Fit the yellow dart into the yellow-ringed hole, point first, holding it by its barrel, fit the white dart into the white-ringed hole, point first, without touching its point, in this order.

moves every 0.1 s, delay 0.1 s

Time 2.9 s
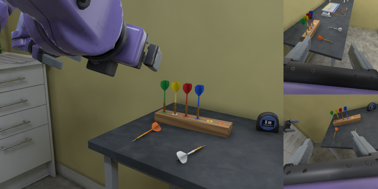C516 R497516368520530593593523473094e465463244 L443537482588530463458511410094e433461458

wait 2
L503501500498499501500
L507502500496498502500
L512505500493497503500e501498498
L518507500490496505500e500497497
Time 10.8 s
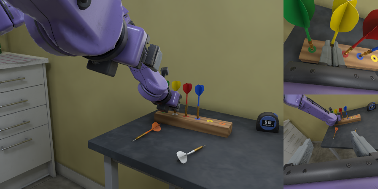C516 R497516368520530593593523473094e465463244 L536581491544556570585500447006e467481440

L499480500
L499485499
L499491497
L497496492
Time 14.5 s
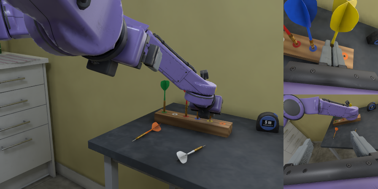C516 R497516368520530593593523473094e465463244 L565581473537556575590500456006e477501425

L500506500
L500506500
hold
hold
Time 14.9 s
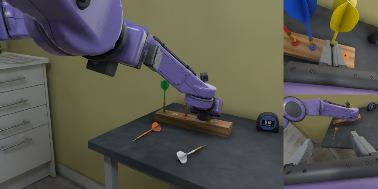C516 R497516368520530593593523473094e465463244 L565583473537555575590500456006e477503425

L500500500
hold
hold
hold
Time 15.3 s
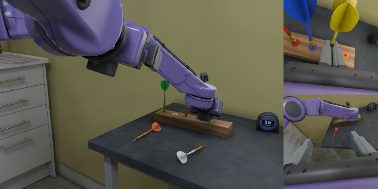C516 R497516368520530593593523473094e465463244 L565583473537556575590500456006e477503425

hold
hold
L500500500500500500516
hold
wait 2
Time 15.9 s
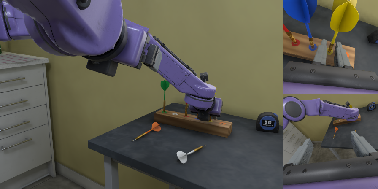C516 R497516368520530593593523473094e465463244 L565583473537556575590500456022e477503425

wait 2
L498499496500500501500
L495499492500502503500
L492497485501505507500
L489496481503510513500
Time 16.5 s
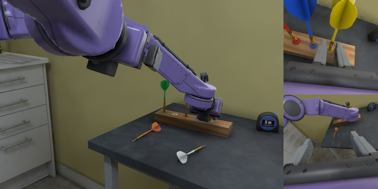C516 R497516368520530593593523473094e465463244 L564583472536556574589502455022e477502425

L489496477505515519500
L488497477506519524500
L489497478506522528500
L490497480506524529508
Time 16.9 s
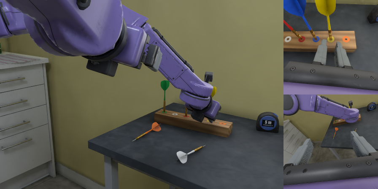C516 R497516368520530593593523473094e465463244 L560581464536560571576525440022e476494424

L492497482507526529500
L492498483507527528500
L493498484507527528500
L493498485506527528500
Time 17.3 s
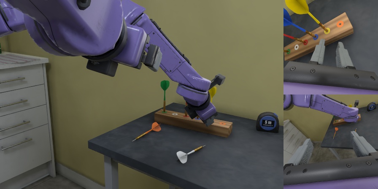C516 R497516368520530593593523473094e465463244 L557580457535567565540552424030e475488424

L493499486506528527500
L494499487506529526500
L494499487506530525500
L494499487506531525500
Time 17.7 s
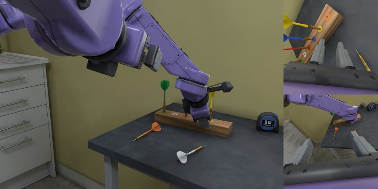C516 R497516368520530593593523473094e465463244 L554580452533574558487564425030e473483425

L495499488505531524500
L495500488505532524500
L495499488505532523500e496493504
L495500488505533522500
